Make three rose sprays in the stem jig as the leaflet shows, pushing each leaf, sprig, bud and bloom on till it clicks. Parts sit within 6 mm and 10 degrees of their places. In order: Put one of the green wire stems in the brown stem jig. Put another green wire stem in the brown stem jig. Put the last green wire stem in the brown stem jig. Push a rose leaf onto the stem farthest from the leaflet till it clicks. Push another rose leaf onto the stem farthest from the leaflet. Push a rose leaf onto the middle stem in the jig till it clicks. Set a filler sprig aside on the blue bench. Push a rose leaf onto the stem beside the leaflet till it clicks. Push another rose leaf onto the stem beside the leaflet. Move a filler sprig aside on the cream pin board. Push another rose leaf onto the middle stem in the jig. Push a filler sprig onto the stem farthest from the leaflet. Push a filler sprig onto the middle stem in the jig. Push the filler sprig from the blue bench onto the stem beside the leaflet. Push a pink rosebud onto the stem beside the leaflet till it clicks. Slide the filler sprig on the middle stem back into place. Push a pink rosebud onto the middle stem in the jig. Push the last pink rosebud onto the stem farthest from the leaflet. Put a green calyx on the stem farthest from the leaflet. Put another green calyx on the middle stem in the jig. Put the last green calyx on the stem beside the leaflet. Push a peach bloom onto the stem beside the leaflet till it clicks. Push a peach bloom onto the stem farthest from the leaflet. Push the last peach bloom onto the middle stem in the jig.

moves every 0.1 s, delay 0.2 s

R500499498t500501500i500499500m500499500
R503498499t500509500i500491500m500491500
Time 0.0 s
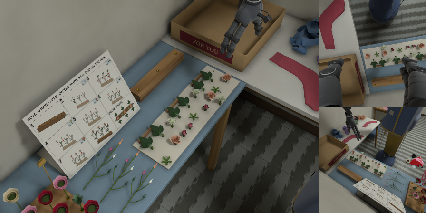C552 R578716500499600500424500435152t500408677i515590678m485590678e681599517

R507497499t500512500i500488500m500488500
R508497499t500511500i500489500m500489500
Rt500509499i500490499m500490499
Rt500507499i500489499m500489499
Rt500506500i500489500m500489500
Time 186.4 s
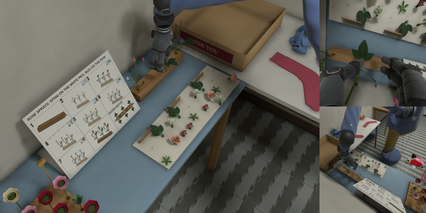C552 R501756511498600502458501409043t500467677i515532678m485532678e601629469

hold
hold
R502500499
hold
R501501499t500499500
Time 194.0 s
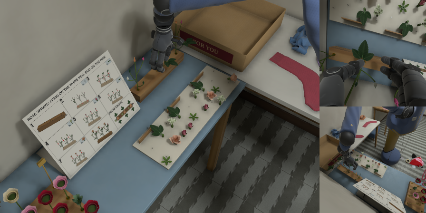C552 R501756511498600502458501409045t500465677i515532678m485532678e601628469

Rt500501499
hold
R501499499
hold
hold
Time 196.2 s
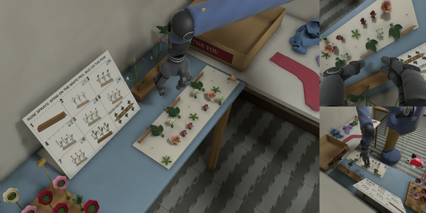C552 R511759471492599509403494477041t500468676i515531678m485531678e619634476

R506521461501530502500
R505522463502528501500
R504518471502522501500e478518502
R503512481501515501500e482506498
R503504491501508500500e490500498
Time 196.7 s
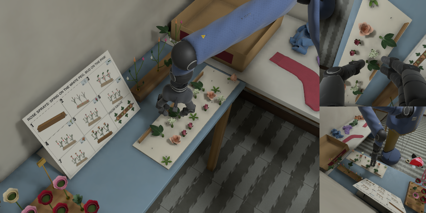C552 R514770452495599516404491526041t500468676i515531678m485531678e611644478

hold
hold
R501499500
hold
hold
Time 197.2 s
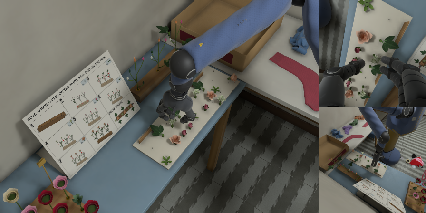C552 R514771450496598517406490533041t500468676i515531678m485531678e608644477

hold
R501501502
R500505505
R498513507
R498520507
R499523504
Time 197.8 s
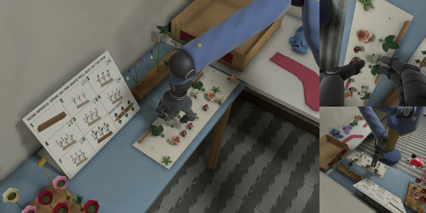C552 R514774451496598517406491533041t500468676i515531678m485531678e607645477

R501522502
R501516500
R501511500
R501506499
R501504498
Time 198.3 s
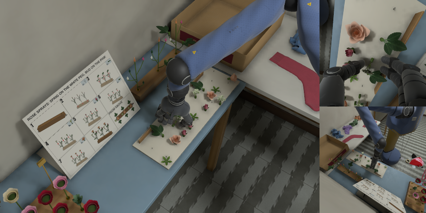C552 R513785453496598517406491533041t500468676i515531678m485531678e604649478

hold
Rt500498501
hold
R501502499
Rt500497501
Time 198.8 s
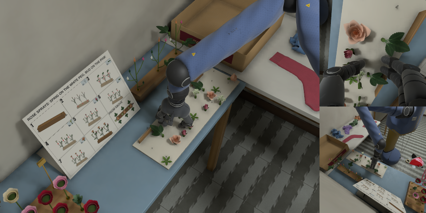C552 R513786453497598517406491533040t500469676i515531678m485531678e603650478

hold
Rt500496502
hold
hold
Rt500496502
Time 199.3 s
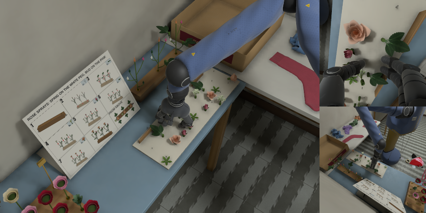C552 R513786453497599517406491533041t500468676i515531678m485531678e603650478

Rt500495502
hold
hold
hold
Rt500494501
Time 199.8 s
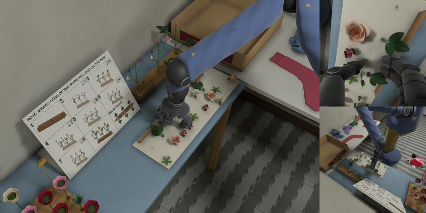C552 R513786453497599517406491533041t500468677i515531678m485531678e603650478

hold
hold
R501500499
R501497498t500494502
R501493498
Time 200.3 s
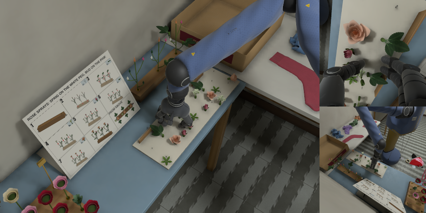C552 R513786454497599517406491533041t500468676i515531678m485531678e603650478

R502487499
R502481499t500501499
R501477499t500504499
R501474499
R501474500
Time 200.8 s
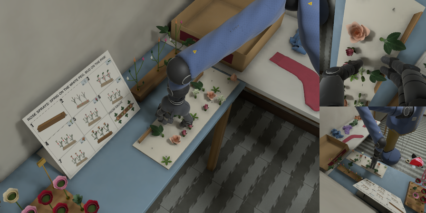C552 R513781453496598517406490533046t500463678i515531678m485531678e606646478

R501479499
R501486500
hold
hold
R501498499
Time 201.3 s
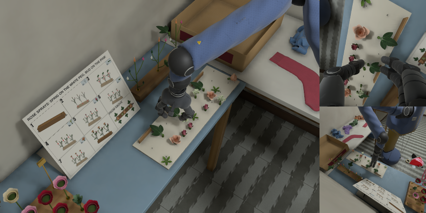C552 R513771453496598517406490533043t500466677i515531678m485531678e609643477

hold
hold
hold
R504498501497500503500t500510499i500492500m500492500
R507498504493501505500t500503499i500499500m500499500
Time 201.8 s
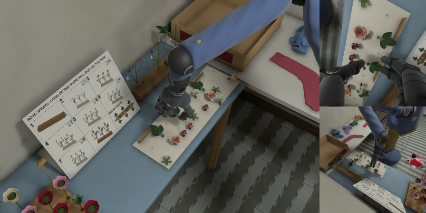C552 R513770453496598517406490533043t500466677i515531678m485531678e608643477

R513496507488502509500t500505498i500497499m500497499
R517496509484503512500t500505500i500495500m500496500
R519495510482503515500t500504500i500495500m500496500
R518496510481502515500t500503501m500497501
R515497509485502512500t500503500i500496500m500496500
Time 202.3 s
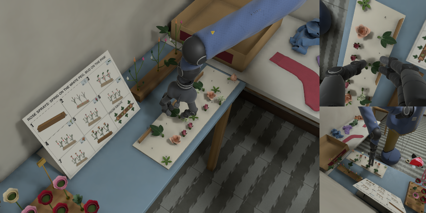C552 R519770456481598496409484539028t500475676i515525678m485525678e631635478

R510498506489501509500t500499500i500499500m500501500
R505499502494501505500t500503499i500497499m500498499
Rt500502500i500498500m500498500
Rt500502500i500499500m500498500
Rt500502500i500498500m500498500
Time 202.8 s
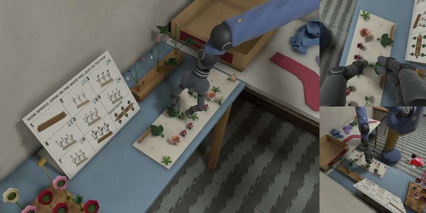C552 R523769459468593481413479544022t500477676i515521677m485523677e648636478

Rt500500501i500500501m500499500
Rt500501500i500499500
Rt500499500i500501500
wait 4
R499498499
hold
hold
hold
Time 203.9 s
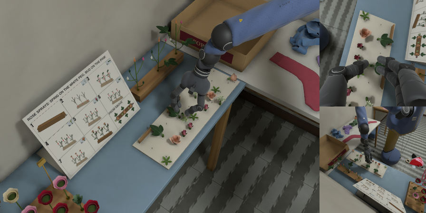C552 R522769459468593481413479544021t500478676i515521678m485521678e647636478

R500501500
R500505500
R500509501
R500511501
R500512501
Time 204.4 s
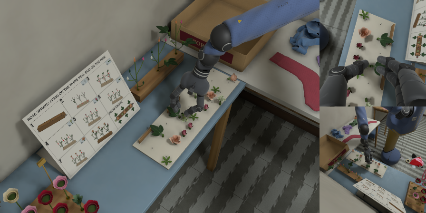C552 R522772460468593481413479544021t500478676i515521678m485521678e646637479

R500512501
R500509501
R500506500
R500502500
hold
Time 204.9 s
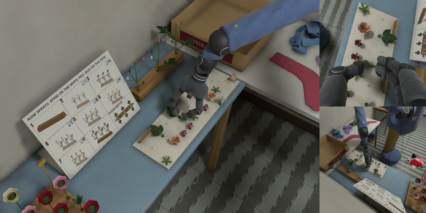C552 R522778460468593481413479544021t500478676i515521678m485521678e644639480

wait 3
R501499499t500504500i500496500m500496500
R502499499
Rt500504500i500496500
Rt500504500i500495500m500496500
Rt500504500m500496500
